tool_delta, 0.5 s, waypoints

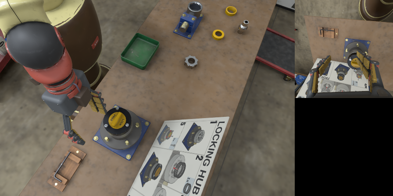R -157 535 156, 9 97 -21, 34 17 92, 93. Camera 726, 1 91 40, 100 -1 0

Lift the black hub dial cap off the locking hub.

R458561517498493573515
